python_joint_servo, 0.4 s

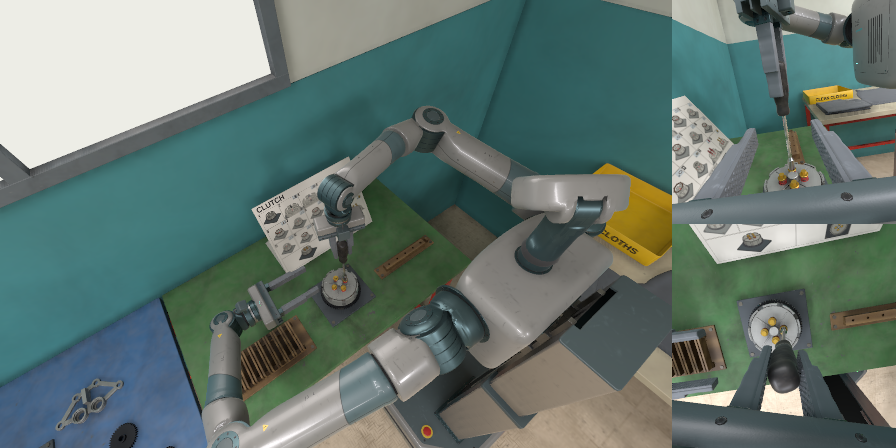R joints 106 -12 -86 90 105 -90 -58, 426 222 273, 0 0 -100, -32 -95 0, 33. L joints 41 84 -63 101 -6 76 -111, 430 348 231, -5 -100 -3, -100 5 0, 70. Torso joints 712. Base. Camera -1 473 1065, 53 -30 -80, -57 -82 -8
right.servo_j([1.848, -0.210, -1.502, 1.575, 1.835, -1.574, -1.019])
right.gripper.move(0.033)
left.servo_j([0.716, 1.471, -1.091, 1.758, -0.099, 1.326, -1.929])
left.gripper.move(0.070)
torso.move(0.712)
base.move(0.000, 0.000, 0.000)

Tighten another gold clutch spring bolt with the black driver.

right.servo_j([1.931, -0.210, -1.597, 1.583, 1.915, -1.466, 0.021])
right.gripper.move(0.000)
left.servo_j([0.715, 1.470, -1.091, 1.755, -0.100, 1.327, -1.930])
